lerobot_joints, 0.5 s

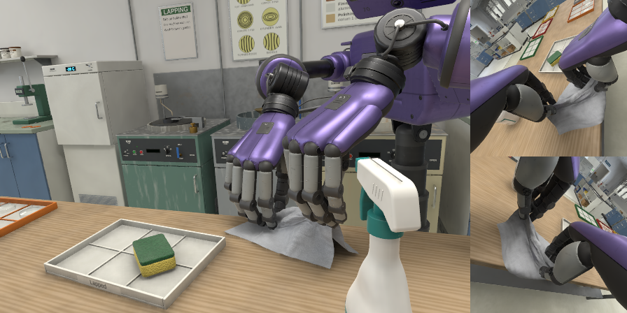R joints 95 -21 -92 64 65 -59 46, 666 452 26, 0 2 -100, 69 73 1, 21, tips 26 58 217, 37 107 219, 7 105 219, -22 105 213, -48 106 191. L joints -23 88 38 131 65 -76 55, 606 597 97, 0 0 -100, -97 -24 0, 0, tips 26 -72 218, 37 -94 220, 7 -89 220, -22 -88 213, -49 -92 191. Torso joints 400. Camera 825 1170 373, -10 -96 -26, -99 13 -7
{"right_j1.pos": 94.9, "right_j2.pos": -21.4, "right_j3.pos": -91.8, "right_j4.pos": 63.7, "right_j5.pos": 65.3, "right_j6.pos": -59.3, "right_j7.pos": 46.4, "right_grip.pos": 13, "right_thumb_x.pos": 26.5, "right_thumb_y.pos": 58.0, "right_thumb_z.pos": 216.7, "right_index_x.pos": 36.6, "right_index_y.pos": 106.7, "right_index_z.pos": 219.3, "right_middle_x.pos": 7.0, "right_middle_y.pos": 104.5, "right_middle_z.pos": 219.1, "right_ring_x.pos": -21.5, "right_ring_y.pos": 104.7, "right_ring_z.pos": 212.9, "right_little_x.pos": -48.3, "right_little_y.pos": 106.4, "right_little_z.pos": 191.3, "left_j1.pos": -23.4, "left_j2.pos": 87.6, "left_j3.pos": 38.0, "left_j4.pos": 131.2, "left_j5.pos": 64.8, "left_j6.pos": -76.5, "left_j7.pos": 55.5, "left_grip.pos": 0, "left_thumb_x.pos": 26.2, "left_thumb_y.pos": -72.1, "left_thumb_z.pos": 217.5, "left_index_x.pos": 37.2, "left_index_y.pos": -94.1, "left_index_z.pos": 220.2, "left_middle_x.pos": 7.3, "left_middle_y.pos": -88.7, "left_middle_z.pos": 219.5, "left_ring_x.pos": -21.7, "left_ring_y.pos": -88.3, "left_ring_z.pos": 212.6, "left_little_x.pos": -48.6, "left_little_y.pos": -92.1, "left_little_z.pos": 191.3, "t1.pos": 400.4}

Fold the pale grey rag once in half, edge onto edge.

{"right_j1.pos": 94.7, "right_j2.pos": -20.8, "right_j3.pos": -92.2, "right_j4.pos": 65.3, "right_j5.pos": 64.5, "right_j6.pos": -59.4, "right_j7.pos": 47.4, "right_grip.pos": 5, "right_thumb_x.pos": 26.0, "right_thumb_y.pos": 63.1, "right_thumb_z.pos": 217.7, "right_index_x.pos": 36.7, "right_index_y.pos": 97.2, "right_index_z.pos": 219.5, "right_middle_x.pos": 7.0, "right_middle_y.pos": 94.8, "right_middle_z.pos": 219.1, "right_ring_x.pos": -21.5, "right_ring_y.pos": 95.0, "right_ring_z.pos": 213.0, "right_little_x.pos": -48.4, "right_little_y.pos": 94.7, "right_little_z.pos": 191.4, "left_j1.pos": -23.6, "left_j2.pos": 88.2, "left_j3.pos": 37.5, "left_j4.pos": 131.4, "left_j5.pos": 64.5, "left_j6.pos": -76.0, "left_j7.pos": 56.3, "left_grip.pos": 0, "left_thumb_x.pos": 30.8, "left_thumb_y.pos": -109.8, "left_thumb_z.pos": 201.2, "left_index_x.pos": 34.9, "left_index_y.pos": -71.6, "left_index_z.pos": 211.2, "left_middle_x.pos": 8.1, "left_middle_y.pos": -78.2, "left_middle_z.pos": 214.5, "left_ring_x.pos": -21.7, "left_ring_y.pos": -88.5, "left_ring_z.pos": 212.6, "left_little_x.pos": -48.6, "left_little_y.pos": -92.0, "left_little_z.pos": 191.3, "t1.pos": 400.2}
